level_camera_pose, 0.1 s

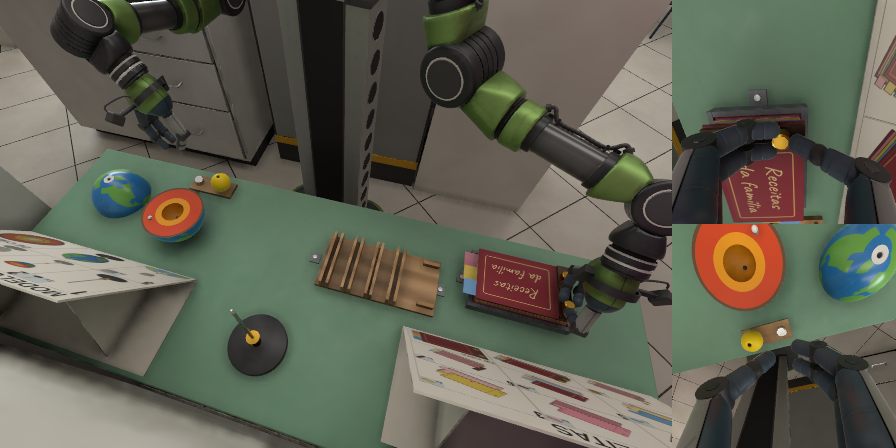R -353 507 545, 0 100 0, -89 0 45, 17, tips 0 -18 145, 12 16 146, -12 16 146. L 408 606 214, 0 100 0, -42 1 -91, 9, tips 0 13 129, 12 -12 130, -12 -13 130. Base. Camera 653, -1 83 55, 100 1 0
R412627386500600500411500545017t500500500i500500500m500500500 L602651303500600500458501409009t500500500i500500500m500500500 B500500500

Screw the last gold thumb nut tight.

L602651303499600500419499441000t500495497i500504498m500505498
